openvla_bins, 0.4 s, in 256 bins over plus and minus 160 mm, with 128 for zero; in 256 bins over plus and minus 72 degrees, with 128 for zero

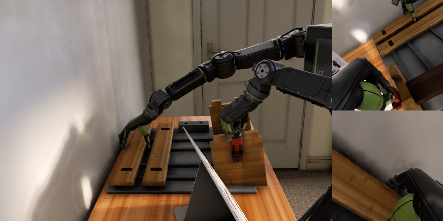R -124 142 1266, -2 94 34, -100 -4 7, 87, tips 15 -5 124, 21 97 127, 4 98 126, -12 99 122, -28 99 105. L 213 72 956, 19 86 48, 98 -13 -17, 0, tips 15 -41 123, 17 -51 123, 6 -44 70, -10 -40 62, -21 -39 56. Base. Camera 599, -6 -94 -33

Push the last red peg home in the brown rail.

128 135 130 128 128 128 231 128 128 128 128 128 128 128 128 128 128 128 128 128 128 128 128 128 128 128 128 128 0 128 130 129 128 127 128 128 128 126 128 128 127 128 128 126 128 128 128
